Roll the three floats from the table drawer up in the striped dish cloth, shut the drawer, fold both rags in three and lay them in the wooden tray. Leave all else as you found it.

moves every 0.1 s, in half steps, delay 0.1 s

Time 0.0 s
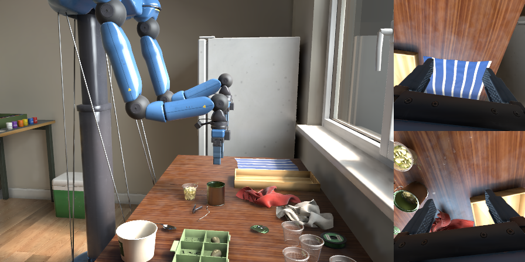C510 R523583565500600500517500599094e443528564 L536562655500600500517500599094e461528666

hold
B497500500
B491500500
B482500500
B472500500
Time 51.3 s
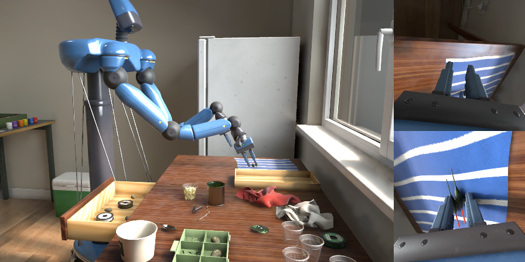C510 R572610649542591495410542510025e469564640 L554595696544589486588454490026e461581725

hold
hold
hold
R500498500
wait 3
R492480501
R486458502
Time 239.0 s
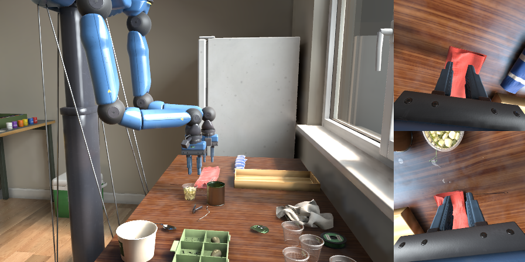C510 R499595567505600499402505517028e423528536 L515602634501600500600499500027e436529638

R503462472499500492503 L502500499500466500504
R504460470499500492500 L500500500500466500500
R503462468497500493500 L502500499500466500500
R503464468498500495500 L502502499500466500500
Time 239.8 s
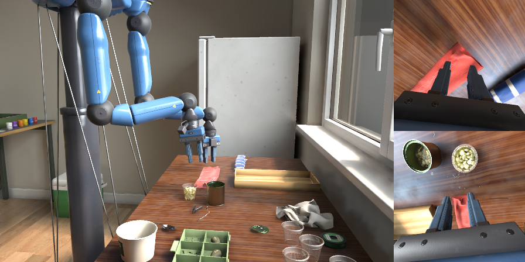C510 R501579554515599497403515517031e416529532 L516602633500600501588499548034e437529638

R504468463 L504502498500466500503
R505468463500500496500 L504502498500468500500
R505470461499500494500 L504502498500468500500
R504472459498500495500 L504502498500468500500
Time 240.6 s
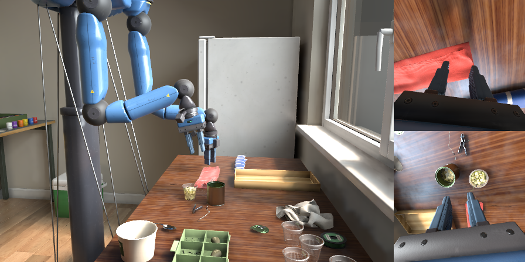C510 R502566536522597496404522516031e412529532 L517604633500600501553500585040e439529638

R505476456 L504506498500466500500
R504480459499502498500 L504512498500466500500
R503482462499502498500 L504516498500468500500
R503484468499500498500 L502518499500478500500
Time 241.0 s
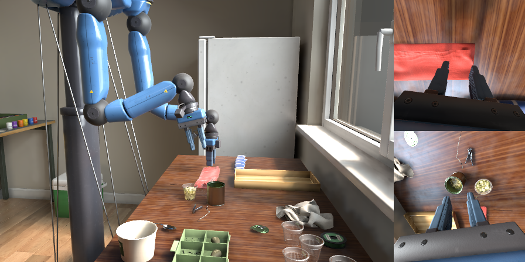C510 R503561527524597496404524516031e413529532 L518606632500600501528499596040e441528638

R504488474 L500520500500488500500
R503492481 L500522500
R501494487499500498500 L500520500
L500512500
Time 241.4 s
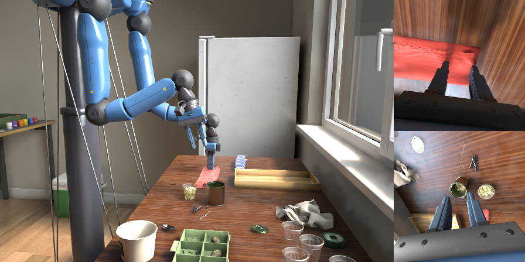C510 R504558521525597496405525516031e415529532 L518610632499600501517499599040e442528638

R499498498 L500504500
hold
hold
L500502500500500500490
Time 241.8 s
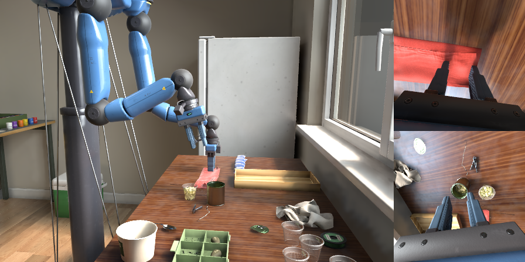C510 R504557520526597495405526516031e415529532 L518612632500600501517499598040e443528638

L500502500500500500490
L499500498500500500490
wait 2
L500502500500500500504
L500502500500500500495
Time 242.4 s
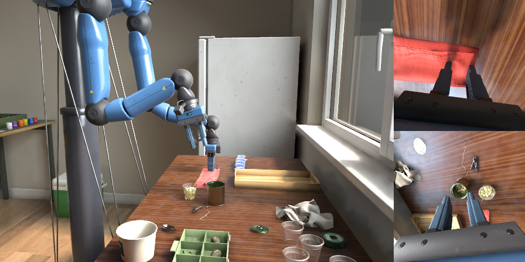C510 R504557520526597495405526516031e415529532 L518612632500600501517499598033e443528638

hold
hold
L500500500
hold
hold
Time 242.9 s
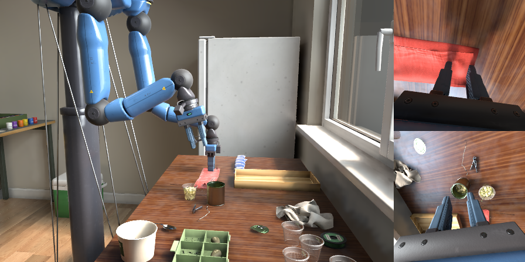C510 R504557520526597495405526516031e415529532 L518612632500600501517499598025e443528638

L499502498500500500492
hold
hold
hold
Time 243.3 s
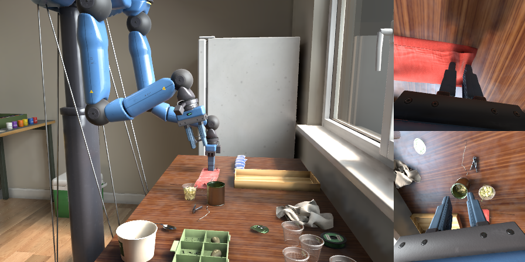C510 R504557520526597495405526516031e415529532 L518612632500600501517499598017e443528638

L500500500498500501492
L499500498498500501492
L498502496500500500495
hold
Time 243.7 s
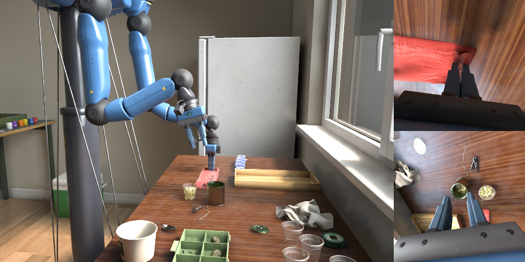C510 R504557520526597495405526516031e415529532 L518612631500600501517500599008e443528638

hold
hold
hold
hold
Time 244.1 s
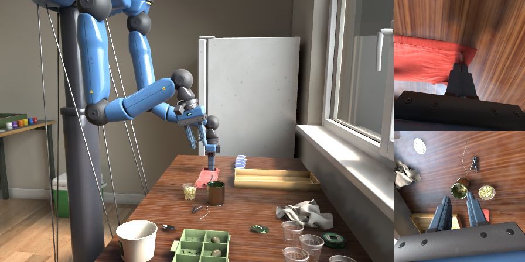C510 R504557520526597495405526516031e415529532 L518612631500600501517499599002e443528638

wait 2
L499496498
L499492498
L499488498
L501484497
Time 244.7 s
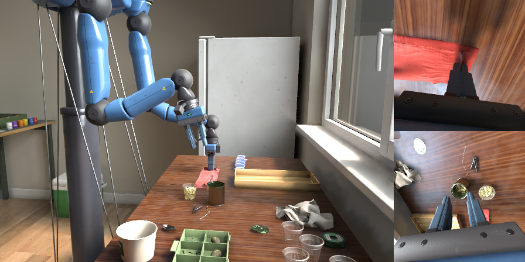C510 R504557520526597495405526516031e415529532 L518611631500600501517499599002e442528638

L501484497
L499488498
hold
L500498500
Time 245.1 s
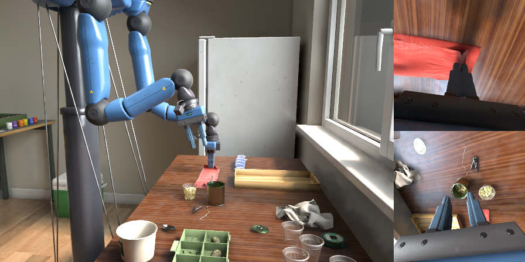C510 R504557520526597495405526516031e415529532 L518608630500600501517499598002e441528638

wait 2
L500506500
L500514500
L500516500
L500514500500500500510
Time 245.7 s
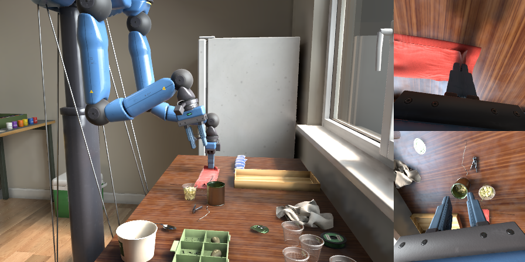C510 R504557520526597495405526516031e415529532 L518609630499600501517499599002e442528638

L500508504
L501502506500500500517
L501500506
L501500508500500500510
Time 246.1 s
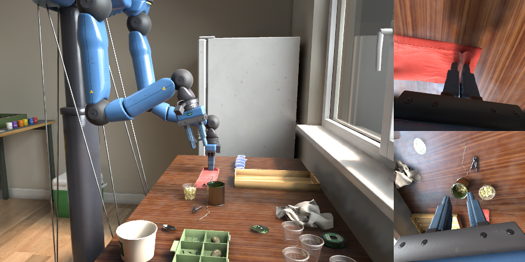C510 R504557520526597495405526516031e415529532 L518611631499600501517499599019e443528638

L502500510
L501500508
L501498506
L500498504500500500514
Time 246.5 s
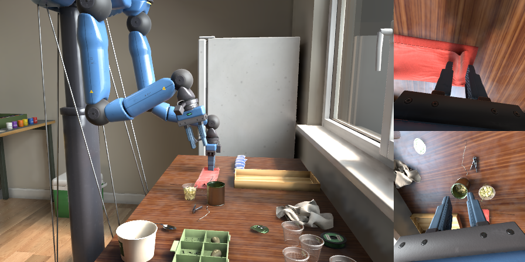C510 R504557520526597495405526516031e415529532 L519611633499600501517499599027e443528638

L498492496
L497488488500500500522
L496488480
L496492476500500500532
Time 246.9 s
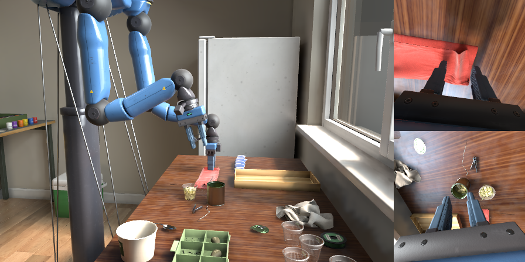C510 R504557520526597495405526516031e415529532 L518610632499600501517499599061e442528638

L495498474
L496500476
L498500486
L500498496
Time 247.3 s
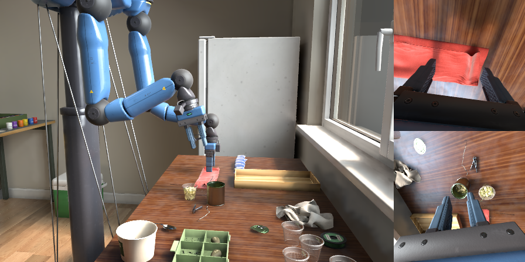C510 R504557520526597495405526516031e415529532 L517609627499600501517499599087e442528637

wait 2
L500500500
hold
L500500500500500500494
L500506500
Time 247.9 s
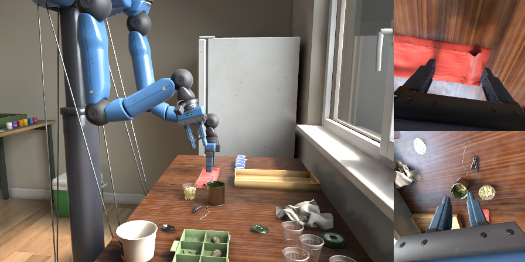C510 R504557520526597495405526516031e415529532 L517609626499600501517500599087e442528637

L500510500
L500512500
L500512500
L500510500
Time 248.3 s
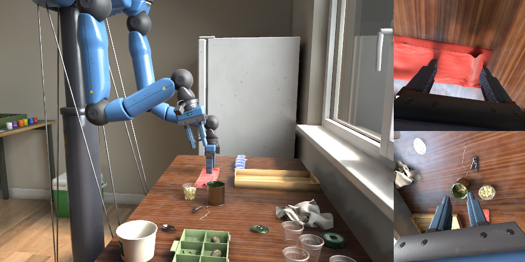C510 R504557520526597495405526516031e415529532 L517612626499600501517500599081e443528637

L498508501
L498506501
hold
L498506501500500500490
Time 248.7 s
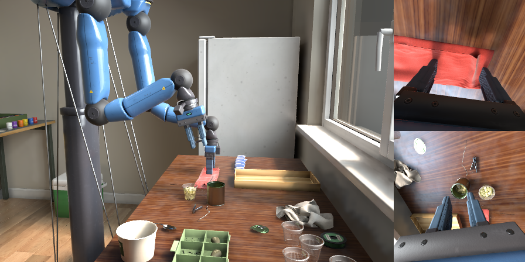C510 R504557520526597495405526516031e415529532 L518612626500600501517499599081e443528637

L498506501500500500490
L498506501500500500490
hold
L498506501498500501503
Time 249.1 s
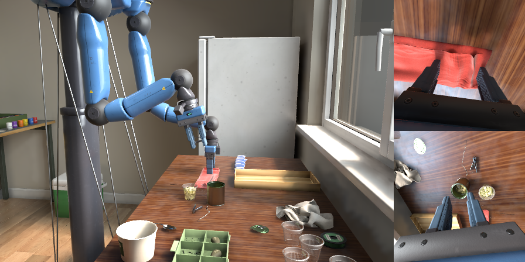C510 R504557520526597495405526516031e415529532 L518612626500600501517499599071e443528637

hold
L498506501501500502497
hold
hold
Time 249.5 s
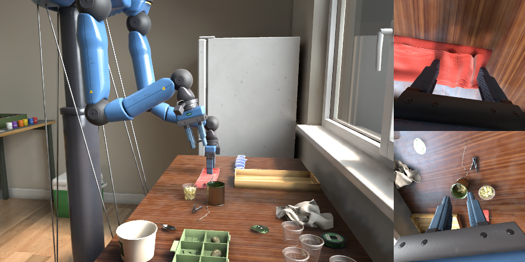C510 R504557520526597495405526516031e415529532 L518612626500600501517499599070e443528637

hold
hold
hold
L496506502500500500492
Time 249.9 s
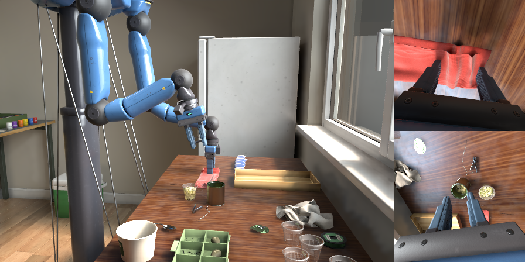C510 R504557520526597495405526516031e415529532 L518612626500600501517499599068e443528637

hold
hold
hold
L496506502498500501494
hold
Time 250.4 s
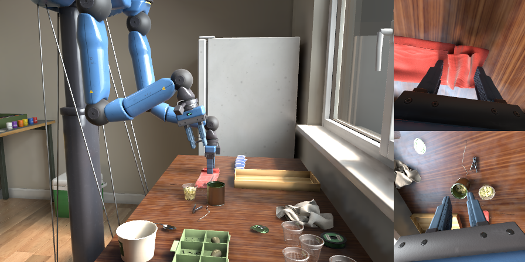C510 R504557520526597495405526516031e415529532 L518612626500600501517499599060e443528637

hold
hold
L496506502501500502494
hold
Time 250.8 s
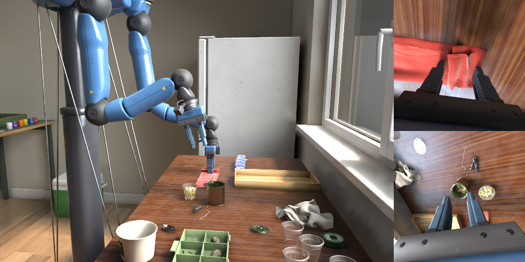C510 R504557520526597495405526516031e415529532 L518612626500600501517499599049e443528637

hold
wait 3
L498506501498500501492
hold
hold
